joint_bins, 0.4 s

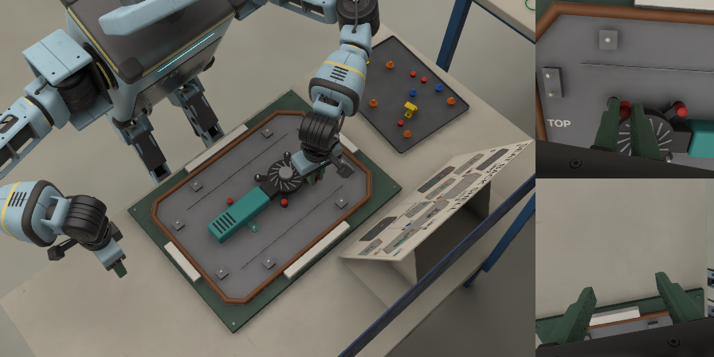R joints 120 83 -85 119 -85 98 -52, 393 -422 136, 0 0 -100, -100 2 0, 70. L joints 123 20 -102 89 98 -82 56, 527 73 76, 0 0 -100, -18 -98 0, 14. Torso joints 417. Base. Camera 1037 -492 1438, -38 31 -87, 67 74 -3

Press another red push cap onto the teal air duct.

128 128 128 128 128 128 128 162 126 76 130 94 134 127 148 0 128 128 128 128
